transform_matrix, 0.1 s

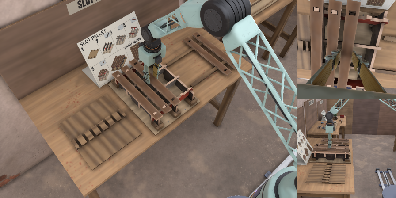R 927 -9 941, 0 0 -100, -1 -100 0, 44. Base. Camera 185 649 2171, 43 -37 -83, -64 -76 1
matrix: 1.000 -0.011 0.002 0.927 -0.011 -1.000 -0.002 -0.009 0.002 0.002 -1.000 0.941; gripper: 0.044
base: 0.000 0.000 0.000

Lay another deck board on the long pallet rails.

matrix: 1.000 -0.011 0.001 0.927 -0.011 -1.000 -0.002 -0.009 0.001 0.002 -1.000 0.936; gripper: 0.035
